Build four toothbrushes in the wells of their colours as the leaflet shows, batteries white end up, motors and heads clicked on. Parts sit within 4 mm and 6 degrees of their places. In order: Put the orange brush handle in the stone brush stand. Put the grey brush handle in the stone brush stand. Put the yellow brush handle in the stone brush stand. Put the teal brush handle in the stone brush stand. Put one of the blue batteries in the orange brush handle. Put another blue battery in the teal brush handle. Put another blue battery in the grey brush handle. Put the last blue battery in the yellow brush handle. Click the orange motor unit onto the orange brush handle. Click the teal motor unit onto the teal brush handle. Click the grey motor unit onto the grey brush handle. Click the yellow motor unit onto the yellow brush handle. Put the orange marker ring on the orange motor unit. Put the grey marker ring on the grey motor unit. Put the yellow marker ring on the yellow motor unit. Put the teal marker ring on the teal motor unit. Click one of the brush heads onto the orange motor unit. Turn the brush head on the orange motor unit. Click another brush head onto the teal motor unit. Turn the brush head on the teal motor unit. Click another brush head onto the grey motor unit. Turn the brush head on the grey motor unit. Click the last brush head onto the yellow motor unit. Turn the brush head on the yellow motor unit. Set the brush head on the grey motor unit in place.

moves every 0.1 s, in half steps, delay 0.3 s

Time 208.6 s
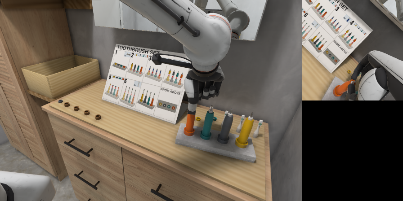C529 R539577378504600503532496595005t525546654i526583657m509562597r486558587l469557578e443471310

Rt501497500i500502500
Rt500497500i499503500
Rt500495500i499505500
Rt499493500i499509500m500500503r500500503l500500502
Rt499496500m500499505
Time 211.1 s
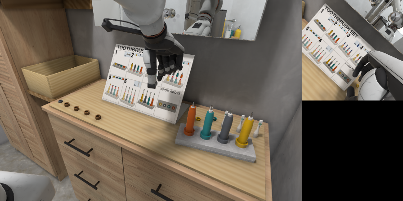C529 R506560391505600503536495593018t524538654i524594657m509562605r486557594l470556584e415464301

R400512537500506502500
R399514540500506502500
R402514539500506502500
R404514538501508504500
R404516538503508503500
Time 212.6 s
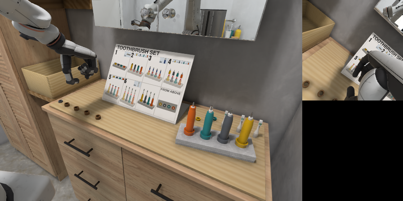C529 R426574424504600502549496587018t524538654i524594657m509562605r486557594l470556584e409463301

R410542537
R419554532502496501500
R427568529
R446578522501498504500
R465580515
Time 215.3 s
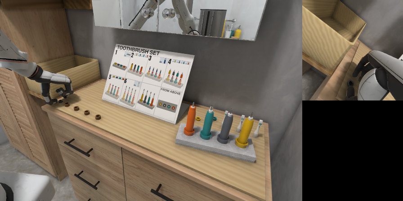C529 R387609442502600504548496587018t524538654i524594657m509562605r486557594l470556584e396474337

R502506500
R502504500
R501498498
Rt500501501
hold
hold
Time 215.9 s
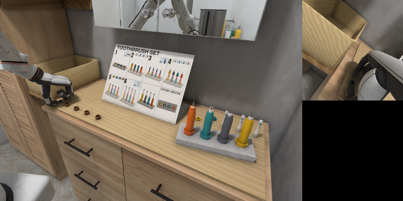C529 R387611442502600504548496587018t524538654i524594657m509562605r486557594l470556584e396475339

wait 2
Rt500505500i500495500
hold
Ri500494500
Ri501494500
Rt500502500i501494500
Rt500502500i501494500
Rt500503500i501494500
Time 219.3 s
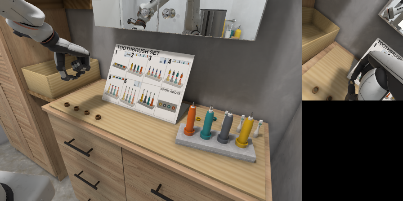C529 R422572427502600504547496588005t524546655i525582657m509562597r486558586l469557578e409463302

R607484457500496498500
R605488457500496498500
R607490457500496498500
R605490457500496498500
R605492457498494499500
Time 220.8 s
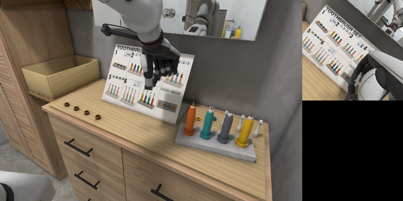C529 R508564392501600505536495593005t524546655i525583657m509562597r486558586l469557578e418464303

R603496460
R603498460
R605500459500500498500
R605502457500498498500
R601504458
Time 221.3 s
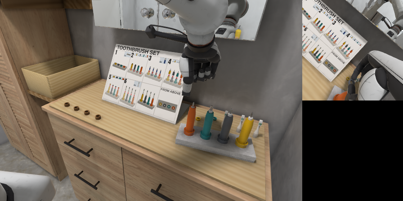C529 R537563381501600504534496594005t524546655i525583657m509562597r486558586l469557578e436468308

R590512463
R573518471
R547524482500500498500
R522522490
hold
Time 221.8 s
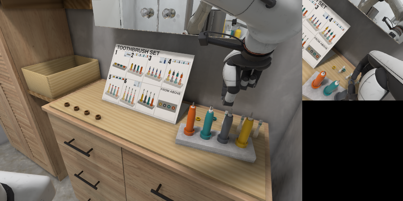C529 R565566369501600504533496594005t524546655i525583657m509562597r486558586l469557578e461481310

R498500500
hold
hold
hold
hold
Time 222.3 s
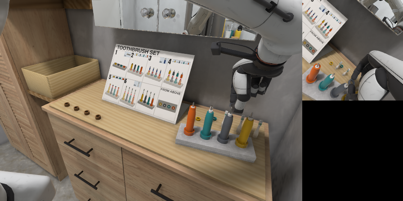C529 R569569368501600504533496594005t524546655i525583657m509562597r486558586l469557578e464484310

R494498500
hold
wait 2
R498498500502500500500
R496502501504500501500
R496504499504500501500
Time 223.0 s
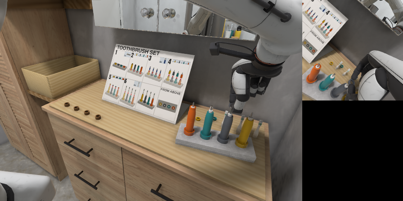C529 R568569368502600504533496594005t524546655i525583657m509562597r486558586l469557578e463483310

R498506499
R498508499
R498510499
R498508500
R498506500
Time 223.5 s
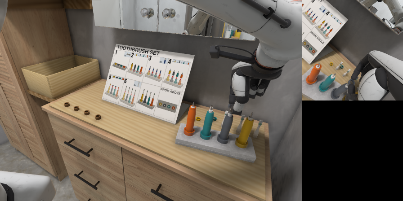C529 R568570368501600506533494594005t524546655i525583657m509562597r486558586l469557578e464483309

R498508500
R498508499
R498508499
R498508499
R498508500
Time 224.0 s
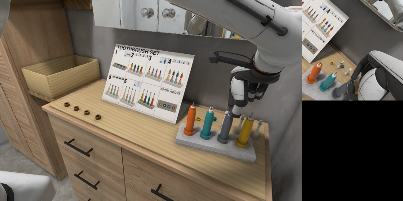C529 R568573369501600506533494594005t524546655i525583657m509562597r486558586l469557578e464484309

R498508500
R498508499
R498508499
R498508499
hold
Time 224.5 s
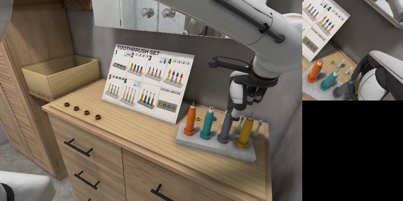C529 R568576368501600506533494594005t524546655i525583657m509562597r486558586l469557578e465485310

hold
hold
Rt501501500
Rt500501500i500499500
Rt500499500i500501500
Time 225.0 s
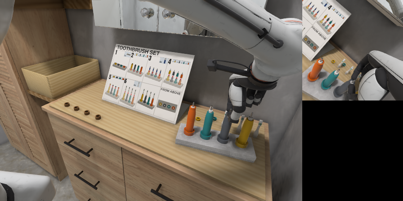C529 R568577368501600506533494594005t524546655i525582657m509562597r486558586l469557578e465485310

Rt500498500i500503500
Rt500497500i500504500
Rt500496500i499504500
Rt500493500i499509500m500500502r500500502l500499502
Rt500496500i499507500m500500505r500500503l500500502
Rt500499500m500500503l500500502
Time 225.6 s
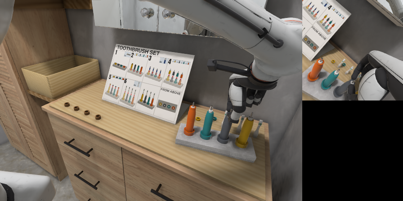C529 R568577368501600506533494594008t524544655i526585657m509562597r486558586l469557578e465485310

Rm499500505r500500503l501500502
R498494500m499500504r500500503l501500502
R498486500t500501500r500500503l501500502
R498476500m500500502r500500503l500500502
R498462499r500499502
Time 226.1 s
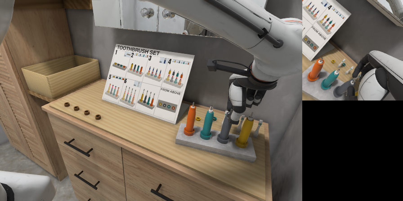C529 R568577368501600506533494594016t524540654i524593657m509562601r486558589l469557581e465485310

R497452505500498500500l500499502
R495448520500492500500l501499501
R490458544498484499500l501499501
R486492569497478497500
R479524588497478495500
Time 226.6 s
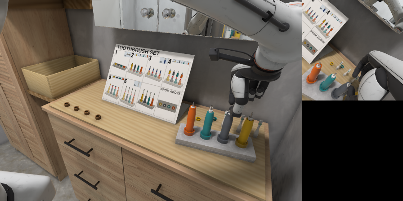C529 R568570369502600506532494594015t524541654i524593657m509562605r486557593l469556584e464483309

R472546587495486495500
R466552579495496495500
R460562570497502495500
R458566564496502493500
R466568562496492493500
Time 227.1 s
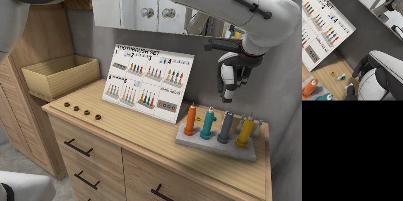C529 R564571389504600502516497599015t524541654i524593657m509562605r486557594l470555584e466488319

R477568557497480495500
R489566540499472496500
R496566524499468496500
R497564511499470496500
R495562505500474498500
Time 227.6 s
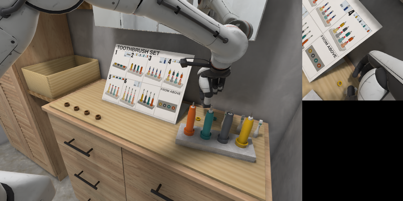C529 R556588405508600498510501599015t524541654i524593657m509562605r486557594l470555584e466491327

R496548501501484498500
R498530499501492498500
hold
R500500498500500500500
hold
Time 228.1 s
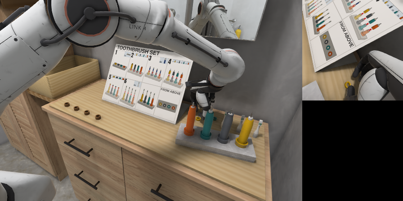C529 R556605409511599499485503599015t524541654i524593657m509562605r486557594l470555584e474503332

hold
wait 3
R497496497
hold
hold
R500498498
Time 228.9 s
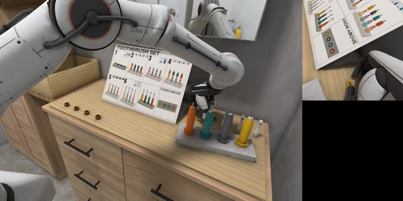C529 R556606409511599499484503599015t524541654i524593657m509562605r486557594l470555584e474504332

hold
R500500498
R500502500
R500506500500502500500
R498508500
R498508499
R498506499
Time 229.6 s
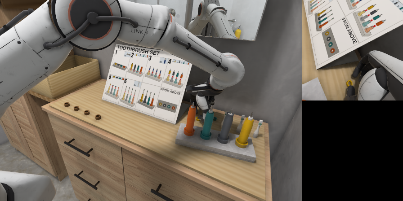C529 R556607408511599499484503599015t524541654i524593657m509562605r486557594l470555584e475504332

R498506499
R498508499
R498508499
R498506499
R498498499
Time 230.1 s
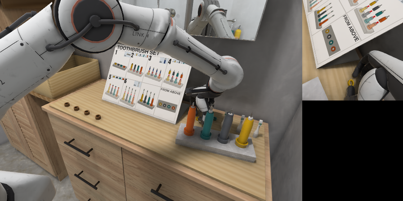C529 R556609409511599499485503599015t524541654i524593657m509562605r486557594l470555584e475505332

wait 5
Rt500502500i500497500
Rt500505500i500495500
hold
R500498498i501495500
Rt500502500i501495500
Ri501495500
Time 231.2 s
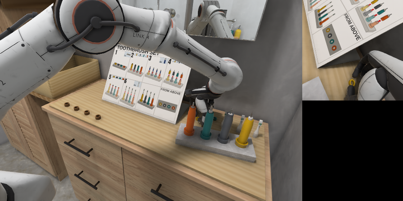C529 R556610409511599499485503599012t524542655i525591657m509562605r486557594l470555584e475505333

Rt500502500i500495500
Rt500503500i500495500
Rt500499499i500499499
Rt500501499i500498498m500500498r500500498l500501498
Rm500500496r500500496l501501497
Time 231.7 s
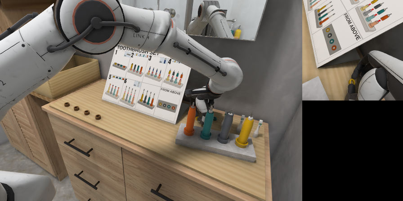C529 R556610409511599499485503599005t524546655i526585657m509561605r486557594l470555584e475506333

Rt500503499i500497499m500500495r500500496l501500496
Rm500500496r500500496l500501496
Rm500500496r500501497
Rr500501497l500501498
R498496499t501502500r499501498
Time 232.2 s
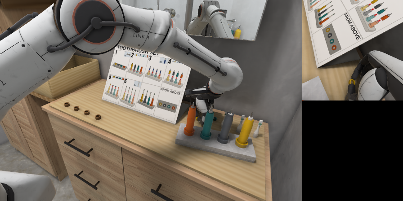C529 R556610409511599499485503599005t524546654i525583656m509562601r486557590l470556581e475506333

R498488499
R498476499
R498460499500504500500
R499446496500512500500
R500436494500522500500
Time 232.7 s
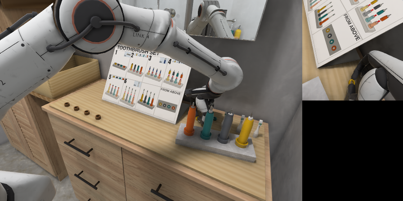C529 R556610409511599499485503599004t524547655i526583656m509562597r486558587l470557578e475505332

R500432492500530500500
R501432489500534500500
R504434483498534500500
R512432466498532500500
R518428448500528500500
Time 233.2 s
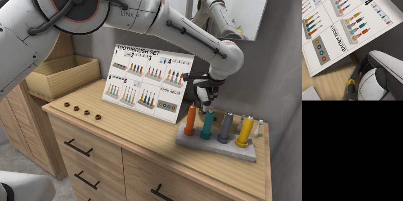C529 R557596408511599497500503600004t524547655i526583656m509562597r486558586l469557578e469496330

R526434430500512498500
R531442416500496498500
R534444413500484500500
R537444417499482502500
R548458418
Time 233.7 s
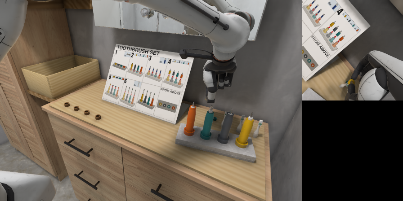C529 R562577394510599495525503597004t524547655i526583656m509562597r486558586l469557578e462485321

R558476420498500500500
R560492425498508500500
R552504436500512500500
R538512455500510500500
R522514474
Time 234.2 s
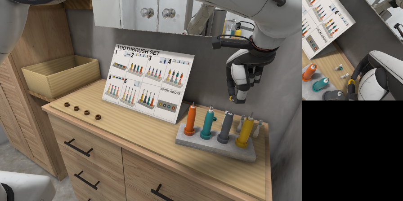C529 R575566372510599495518503598004t524547655i526583656m509562597r486558586l469557578e470490313

R506510490
hold
hold
hold
hold
